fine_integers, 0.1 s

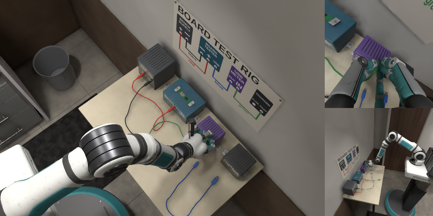R 737 -26 125, 76 10 -64, -6 -97 -23, 9, tips 0 -11 145, 10 -3 144, 5 8 144, -7 15 145, -14 -9 145. Base. Camera 385 -274 1369, 20 33 -92, 85 -53 -1
73684,-2605,12480,-26725,2320,-12352,869,0,-1149,14465,982,-333,14418,495,808,14390,-679,1457,14485,-1396,-903,14486,0,0,0

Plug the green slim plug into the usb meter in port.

73478,-2613,11952,-25596,2278,-13891,1694,0,-1707,14669,1639,-539,14675,1004,1362,14644,-1030,1409,14646,-1649,-653,14645,11,-3,-4
